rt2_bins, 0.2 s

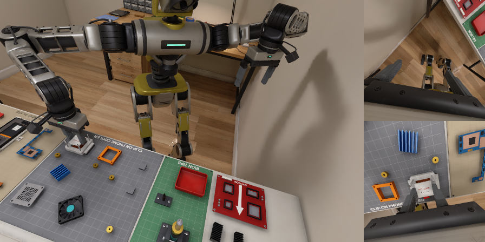R 274 -396 51, -1 0 -100, -56 -83 0, 39. L 318 231 260, 0 0 -100, -1 -100 0, 110. Base. Camera 741 -228 571, -64 31 -70, 32 94 13

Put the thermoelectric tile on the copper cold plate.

0 128 128 120 127 126 128 186 128 128 128 128 128 128 0 128 128 128
